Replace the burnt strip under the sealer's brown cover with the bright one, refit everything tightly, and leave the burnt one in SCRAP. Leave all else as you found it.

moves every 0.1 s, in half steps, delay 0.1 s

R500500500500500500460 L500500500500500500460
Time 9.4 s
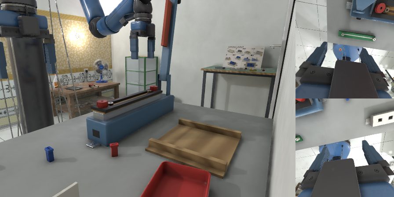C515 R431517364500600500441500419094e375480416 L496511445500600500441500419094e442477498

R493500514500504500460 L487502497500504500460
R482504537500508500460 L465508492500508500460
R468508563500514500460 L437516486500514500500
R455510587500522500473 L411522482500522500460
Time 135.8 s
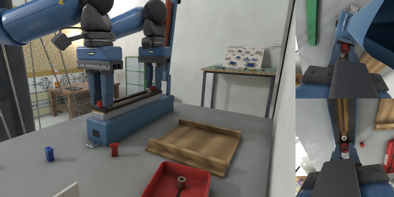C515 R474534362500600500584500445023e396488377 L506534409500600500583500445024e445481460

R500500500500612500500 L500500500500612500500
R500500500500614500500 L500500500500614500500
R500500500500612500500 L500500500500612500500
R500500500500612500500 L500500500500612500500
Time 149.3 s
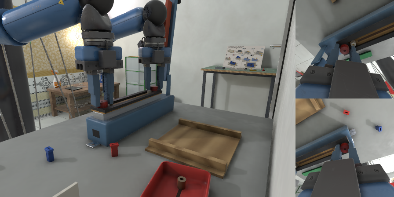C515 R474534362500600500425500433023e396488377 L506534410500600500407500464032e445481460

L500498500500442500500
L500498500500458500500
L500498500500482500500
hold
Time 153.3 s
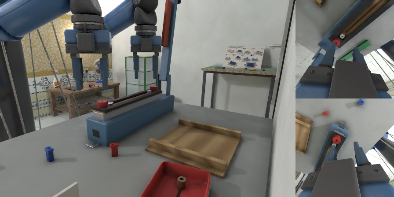C515 R466525366500600500401500483050e391488378 L498525410500600500401500488050e441483462

R421488539500406502500 L417490547500400500500
R438492531500422502500 L433492537500416500500
R458496520500448500500 L454494523500442502500
R481498509502474500500 L480498511500470502500
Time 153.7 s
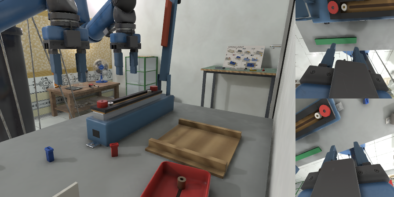C515 R451523373500600499427500432050e375486379 L483523418501600500426501433050e428487472

hold
R502500500500500502500
R500500500 L500500500
hold
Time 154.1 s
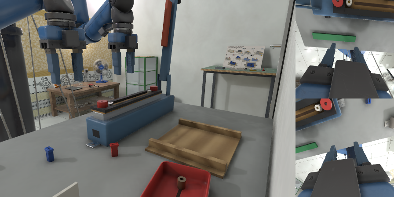C515 R449523374500600500436500423050e372485379 L480523420500600500435500424050e426487474

hold
hold
hold
hold
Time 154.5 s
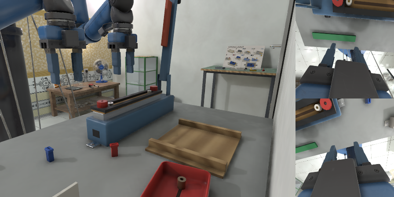C515 R449523374500600500435500424050e372485379 L480523420500600500435500424050e426487474

hold
hold
hold
hold
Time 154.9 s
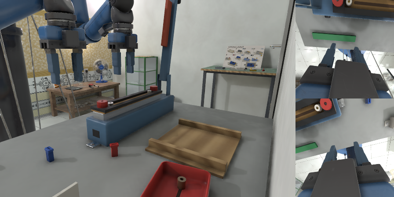C515 R449523374500600500435500424050e372485379 L480523420500600500435500424050e426487474

R500500500
hold
hold
hold
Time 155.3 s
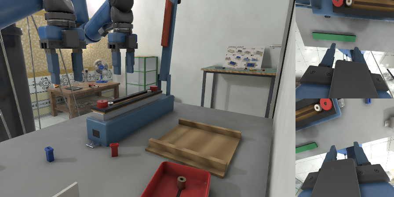C515 R449523374500600500435500424050e372485379 L480523420500600500435500424050e426487474

done
